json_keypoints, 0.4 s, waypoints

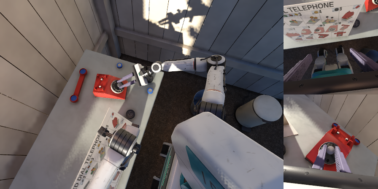R 513 -375 105, 75 45 -48, 61 -75 25, 27. L 302 -33 317, 0 0 -100, 0 -100 0, 128. Base. Camera 235 -9 1058, 13 -34 -93, -95 -33 -1
{"right": {"points": [422.4, -428.8, 163.0, 498.3, -357.2, 99.2, 526.8, -392.3, 110.9]}, "left": {"points": [302.5, -32.8, 437.3, 302.5, -106.9, 317.4, 302.5, 41.1, 317.3]}, "base": [0.0, 0.0, 0.000]}

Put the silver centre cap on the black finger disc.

{"right": {"points": [424.5, -428.9, 158.8, 508.4, -367.4, 98.2, 520.7, -382.4, 103.2]}, "left": {"points": [302.7, -32.7, 437.3, 302.6, -106.8, 317.4, 302.5, 41.1, 317.2]}}
